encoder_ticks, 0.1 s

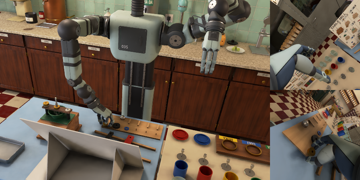R joints 106 0 3 110 -34 4 -92, 357 -59 21, -1 0 -100, 1 100 0, 33, tips 12 16 104, 20 62 105, 5 62 105, -8 35 49. L joints 170 61 47 110 79 -17 -47, 438 344 445, 0 0 -100, -100 0 0, 81, tips 13 10 103, 18 -89 104, 3 -89 105, -11 -90 102. Torso joints 814. Base. Camera 1241 282 776, -84 -19 -51, -25 97 6
3251,2053,2086,3303,1663,2093,1005,33,12,16,104,20,62,105,5,62,105,-8,35,49,3981,2742,2582,3303,2951,1859,1517,81,13,10,103,18,-89,104,3,-89,105,-11,-90,102,814,0,0,2048

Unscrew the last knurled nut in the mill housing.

3251,2053,2086,3303,1663,2093,1005,36,12,16,104,20,63,105,5,64,105,-8,34,53,3981,2742,2582,3303,2951,1859,1517,81,13,10,103,18,-89,104,3,-89,105,-11,-90,102,814,0,0,2048
